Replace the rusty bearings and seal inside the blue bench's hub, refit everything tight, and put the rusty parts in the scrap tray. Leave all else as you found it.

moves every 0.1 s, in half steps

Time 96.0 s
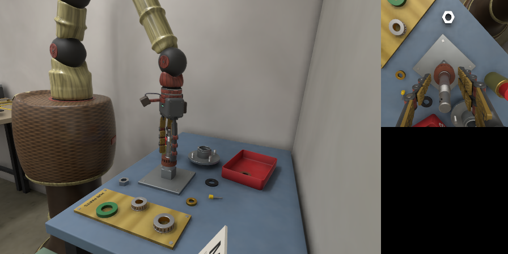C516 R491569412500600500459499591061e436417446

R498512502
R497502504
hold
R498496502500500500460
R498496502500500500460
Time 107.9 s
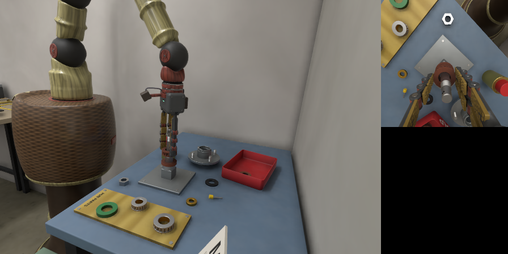C516 R491564411500600500459500591047e435414446

R495494507489500494500
R497492506504500501500
R500496500510500504500
R500498498
hold
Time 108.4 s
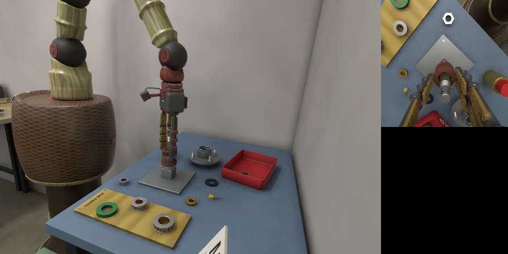C516 R491563411500600500459500591047e434414447

hold
hold
hold
R500480502
R500462500
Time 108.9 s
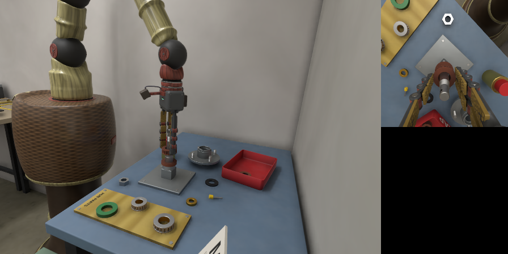C516 R491561412500600500459500591047e433413447

R498436502
R496420501
R498408502
R504412503
R535430510500494500500
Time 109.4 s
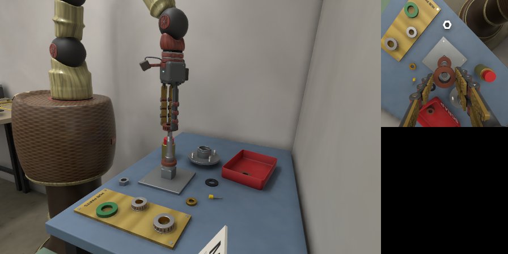C516 R492540412501600500459500591047e424403453

R570456520500486500500
R595490526500482502500
R603516528500480500500
R601532527500478498500
R595536526501476496500
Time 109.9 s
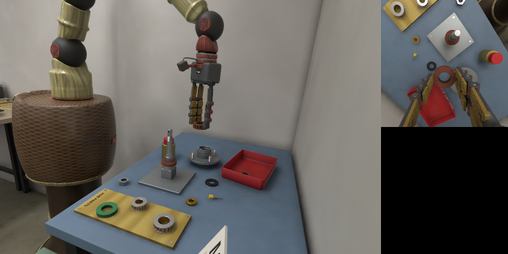C516 R518543419499600500443499582047e438411454

R593538526501474496500
R593542528501474496500
R593546528500474498500
R593550526498474498500
R593552524499476496500
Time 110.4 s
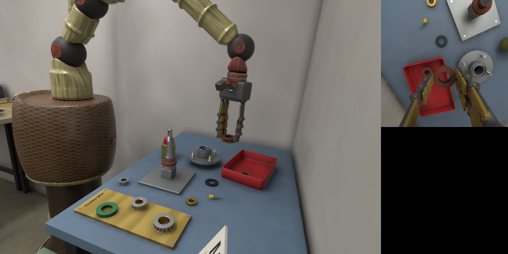C516 R543556425499600500425499566047e458428454

R589554525501478496500
R587556525501480496500
R579558522500482498500
R560550516498486498500
R537538510499492496500
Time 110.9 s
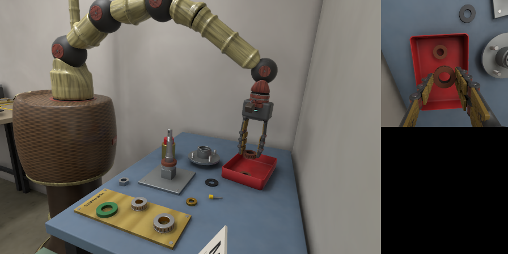C516 R564571431499600500416499554047e474450455

R515518507501496496500
R502502502
hold
hold
R500518502
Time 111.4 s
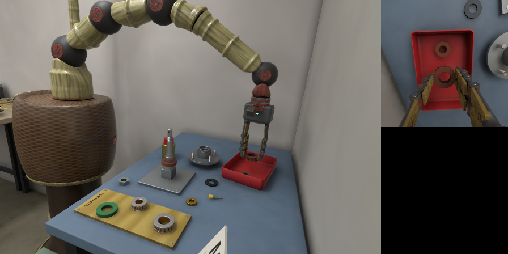C516 R565573431500600501415500553047e475453455

R500536502
R496550501
R498546500
R496538501
R498522502
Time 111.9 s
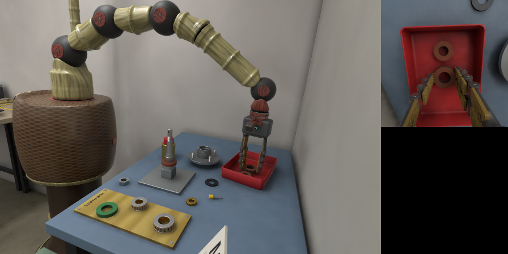C516 R566585431500600501415499553047e478461454

R495508503
Re510510502
hold
hold
R496502501498500500512
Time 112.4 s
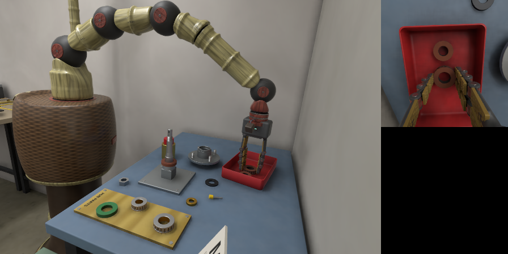C516 R566586431500600501415500553047e478462454

hold
hold
hold
hold
hold
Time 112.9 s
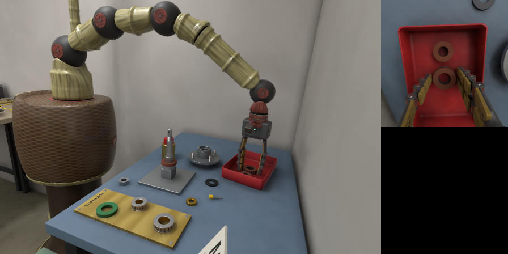C516 R566587431500600500415500553059e478462455

hold
hold
hold
hold
R498470502
R496440501500500500504
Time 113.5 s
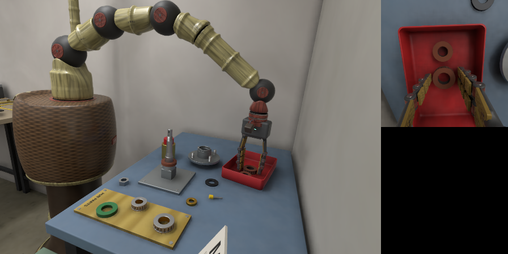C516 R565585431500600500415500553059e478460455

R480412497500506498500
R455408492500510500500
R434412485500514500500
R422422481500518500500
R412432479502520502500
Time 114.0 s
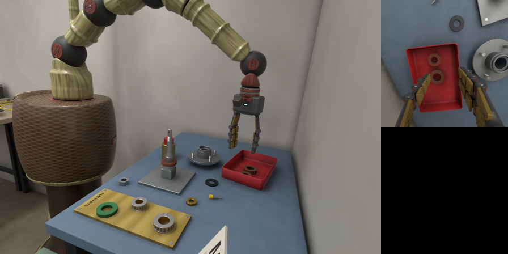C516 R553563428501600500421501561063e466438454

R410436480502522502500
R406440478500524502500
R404440477500524502500
R402444477500524502500
R402448477500526502500
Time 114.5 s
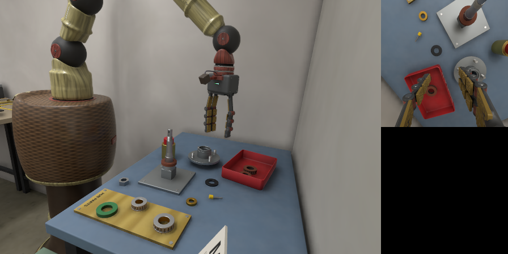C516 R529548422502600500436501576063e448417454

R400452477499526504500
R399456476501524504500
R397464476502520502500
R395474474500520502500
R403502475500518502500
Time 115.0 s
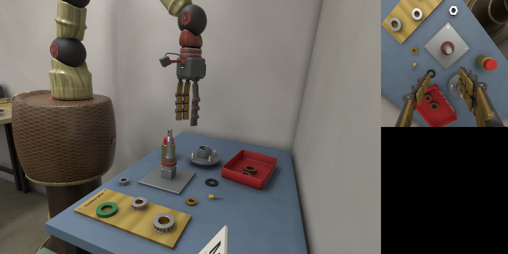C516 R502538415501600500453501588063e428404454

R418534482500514502500
R453564490500508502500
R484576497500504502500
R498582502
R500580502
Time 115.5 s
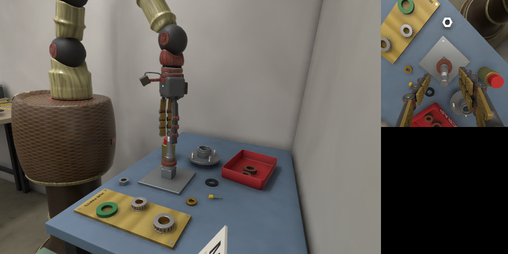C516 R491555412500600500460500591063e430409449

R495578503
R495572503
R496556501
R498536502
R498516502
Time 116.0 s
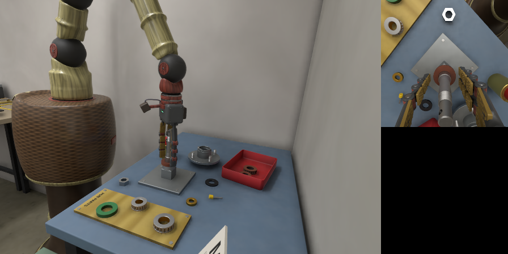C516 R491573412500600500460500591063e438419444

hold
hold
R498496502500500500460
R498498502500500500460
R500498502500500500460
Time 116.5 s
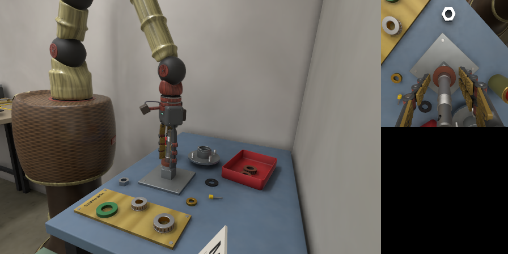C516 R491573412500600500460500591063e439419444

hold
hold
R498496502498500500460
R498496502498500500460
R498496502500500500460
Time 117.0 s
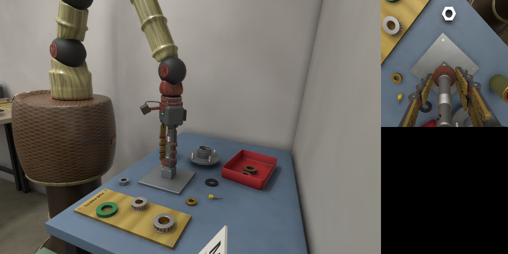C516 R491574412500600500460500591049e439419444

R498496502500500500490
R498496502500500500490
R498496502500500500490
hold
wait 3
R498490502
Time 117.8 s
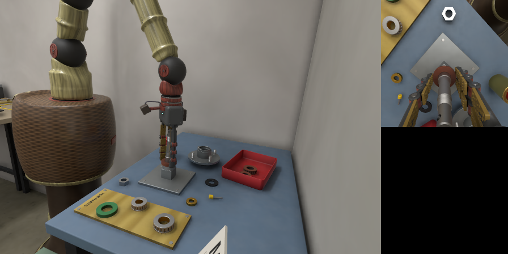C516 R491574412500600500460500591049e439419444

R498484502
R498478502
R498474502
hold
hold
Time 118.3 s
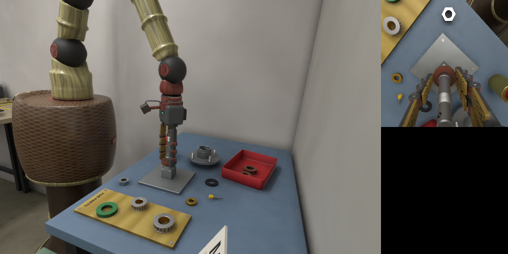C516 R491573412500600500460500591049e438418444

hold
hold
R500476502
R500474502
hold
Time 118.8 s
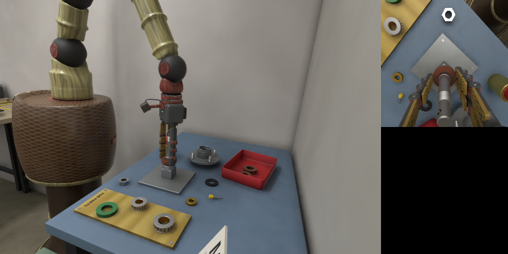C516 R491572412500600500460500591049e438418445

R500466502
Re507492495
hold
R498486502
R498496500
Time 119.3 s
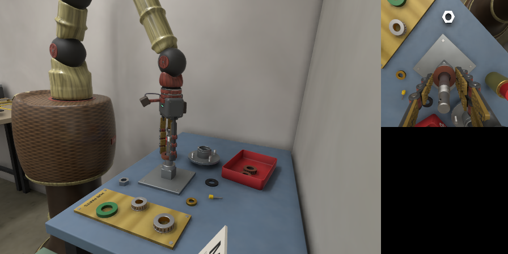C516 R491568412500600499460501591049e436415445

R500492502
R500480502
R498462502
R498446502
R498426502
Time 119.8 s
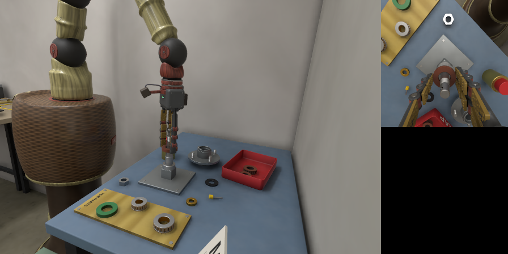C516 R491559412500600500460501591049e433412447

R498418502
R498416502
R503416505
R534430514500494500500
R566454528500488500500
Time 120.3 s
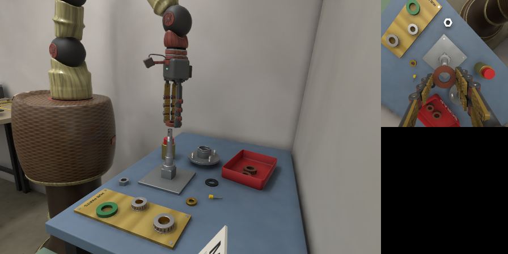C516 R496539414500600500457501590049e425403454

R589488538500484500500
R598512541500482500500
R597526539500482498500
R593530538500480498500
R591534540500478498500
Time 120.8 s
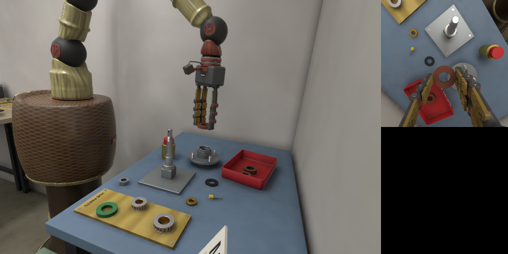C516 R522545424499600500442500582049e441412455

R591538540500478498500
R593540538501478496500
R593542538501478496500
R591544538500478498500
R589544538500478498500
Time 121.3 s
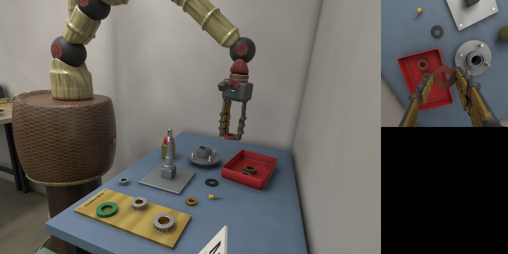C516 R547556434499600500427499568049e460428458

R589546538501478496500
R587548535501480496500
R585550535501482496500
R581550534499484496500
R562546527498490498500
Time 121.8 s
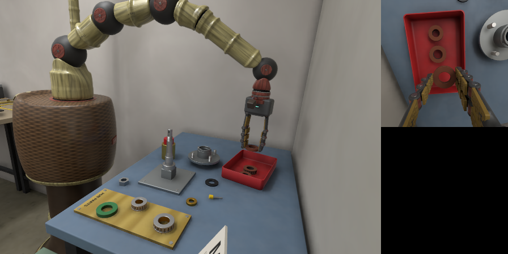C516 R570570444499600500416499555049e476451462

R540534517500494498500
R517516507501496496500
hold
hold
hold
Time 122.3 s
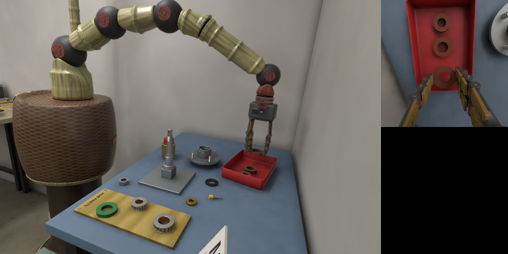C516 R574574445501600500415501553049e479458463

hold
hold
R500498500
hold
hold
hold
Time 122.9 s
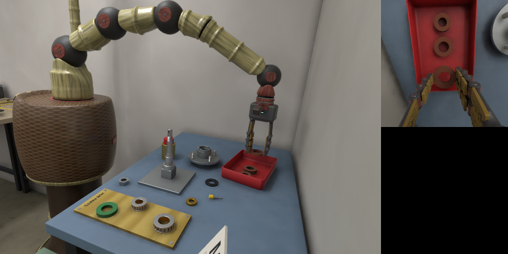C516 R574574445500600500415500553049e480459463

R498516500
R496536499
R496552499
R498546500
R496536499
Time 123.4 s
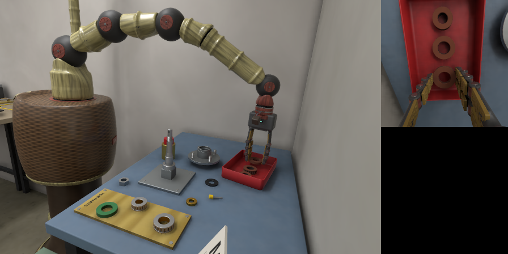C516 R574584445500600500415500553049e482466462

R496522501
R496508501
hold
hold
R496502501500500500512
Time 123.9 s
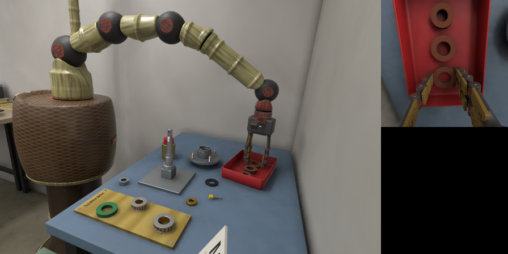C516 R574587444500600500415500553049e482468462

hold
hold
hold
hold
hold
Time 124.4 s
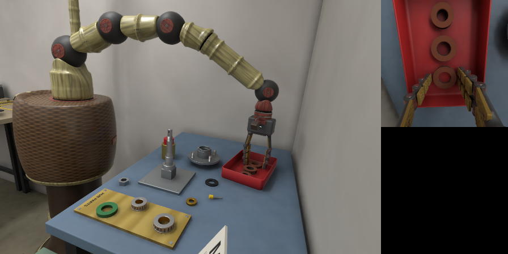C516 R574587444501600500415500553060e482468462

R496500501
hold
hold
R496472501
R496442501500500500503
R494406499
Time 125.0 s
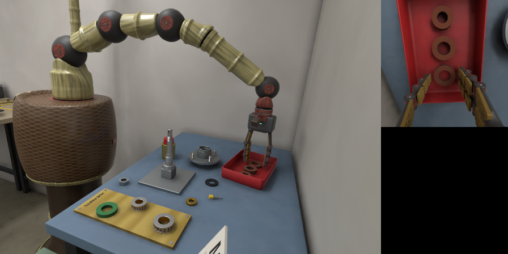C516 R574582444501600500415500553061e481464462

R485394495500502500500
R472390483
R458400474500502502500
R443410464500502502500
R434422456500502502500
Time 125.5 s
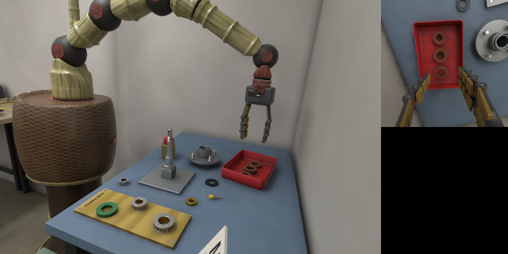C516 R566556439501600500416501554064e471442460

R423432450502504502500
R418442447
R414452445500502500500
R412460444500504502500
R411466442500504502500
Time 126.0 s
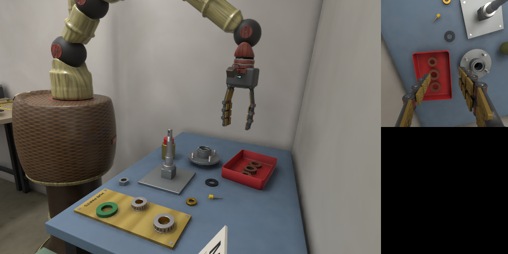C516 R544542424501600500418501557064e455423455

R409472442500504502500
R409478442
R407482441500504502500
R407488441
R407492439500504502500
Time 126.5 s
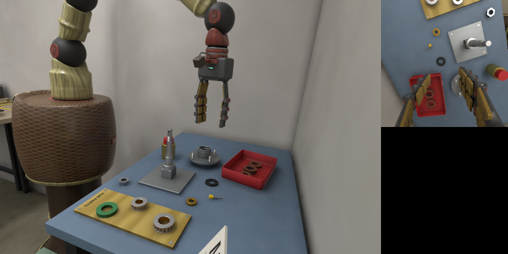C516 R520537408501600500420501560064e440413449

R407500441500504502500
R407504441498504502500
R407508441498504502500
R409512442
R411518442500504502500
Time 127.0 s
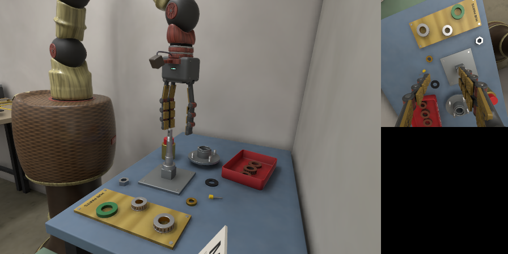C516 R496540391501600500422501562064e428408443

R411524442
R410534446500504502500
R414538447
R419546450498504500500
R423556452
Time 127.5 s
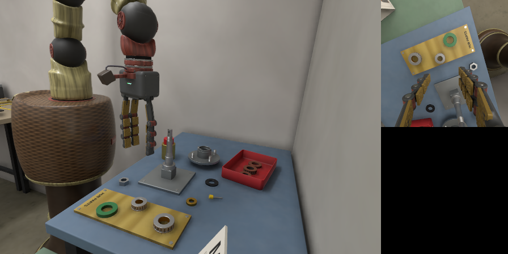C516 R475548377501600501423500564064e421410433

R430568458498502502500
R440578461500502502500
R452588470
R463590479498502500500
R477578492
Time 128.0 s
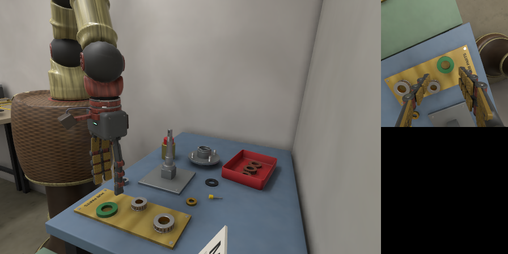C516 R458572366500600501425500566064e420422420

R490554498498502500500
R498526502
hold
hold
hold
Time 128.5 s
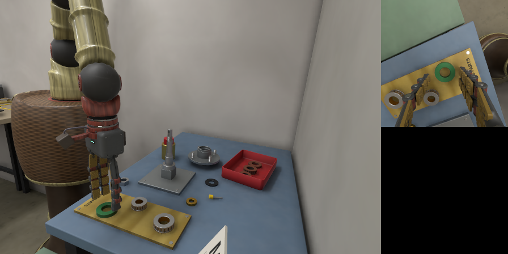C516 R457580365500600500426500567064e422426416

hold
hold
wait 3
R496508501
R492518499
R494524499
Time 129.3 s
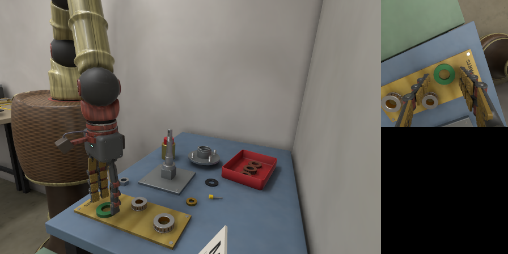C516 R457583365500600500426500567064e422428415

R498518500
R498508502
hold
R497496504
R498496502500500502460
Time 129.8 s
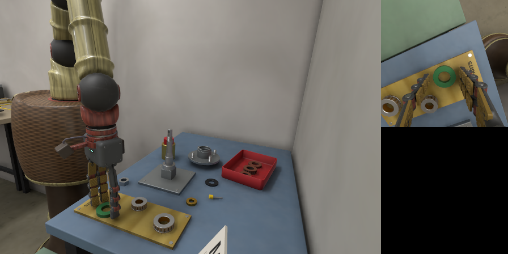C516 R457585365500600500426500567064e423430414

R500496502500500502460
R500496502498500500460
Re506498487
hold
R498498502500500500460
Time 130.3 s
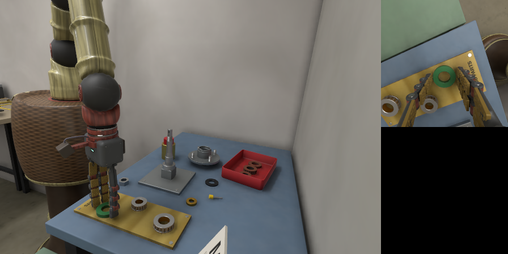C516 R457585365500600500426500567051e423429414

R498496502500500500460
R498496502500500500490
R500496502500500500490
R500496502500500500490
hold
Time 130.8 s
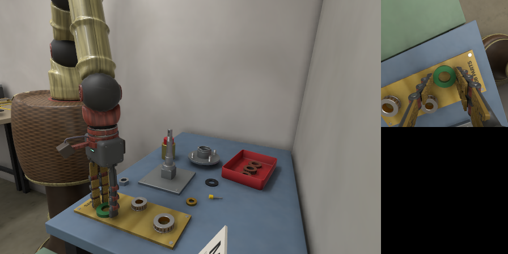C516 R457585365500600500426500567049e423430414

hold
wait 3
R498468502
R501436504
R510408514
R515398529
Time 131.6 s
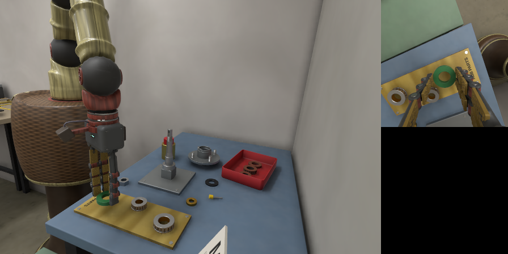C516 R458574366500600499426500567049e421422419

R527396541
R536404553
R544414560
R549422567
R552430576
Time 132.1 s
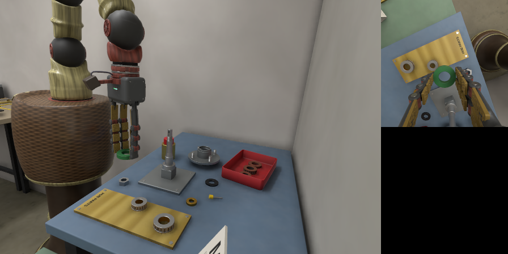C516 R468550380500600499426500567049e418407436

R555436581
R559446583
R560454585
R564468588
R562482588
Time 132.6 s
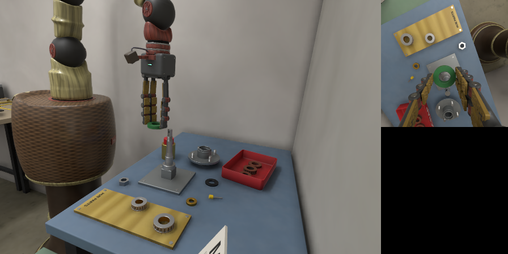C516 R484537402499600499426500567049e419401450

R547504567
R529520544
R511518520
R501506506
hold
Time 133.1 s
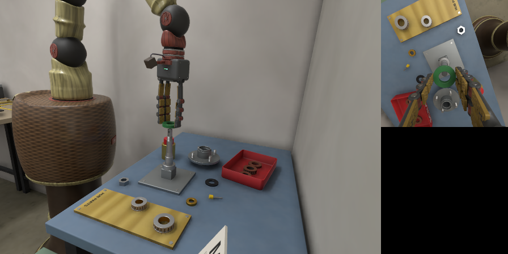C516 R491540412500600500426500567049e424402453

hold
hold
hold
R500518502
R498542502
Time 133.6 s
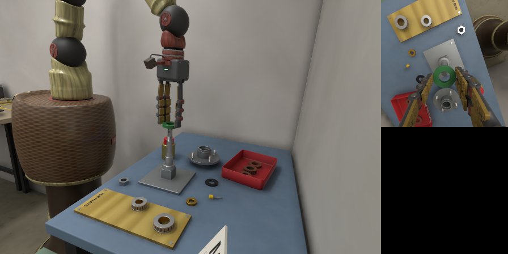C516 R491542412500600500426500567049e425403453

R498568502
R498582502
R498584502
R496572501
R495550503
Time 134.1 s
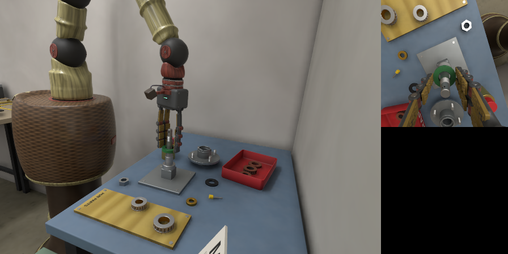C516 R491561412499600500426499567049e434413447

R497532504
R497524504
R498524502
R497526504
R499528504
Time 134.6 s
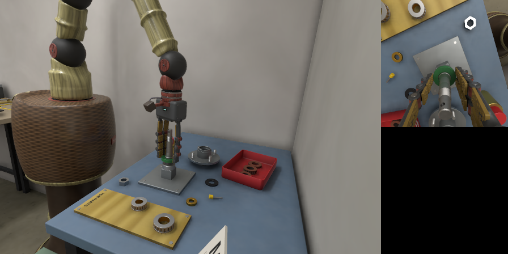C516 R491570412500600500426500567049e438417445

R499528504
R497532504
R497524504
hold
hold
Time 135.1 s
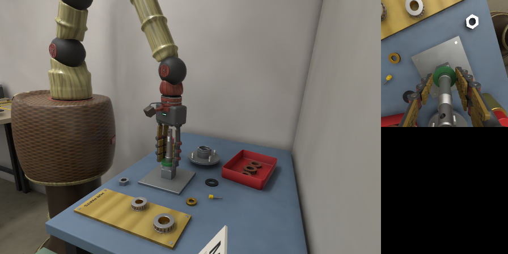C516 R491573411500600500426500567049e440420443

R499506506
R499500506500500500512
R499498506
hold
hold
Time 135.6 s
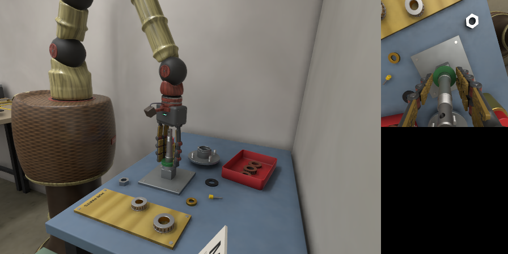C516 R491574412500600500426500567054e439419444

hold
hold
hold
hold
hold
hold
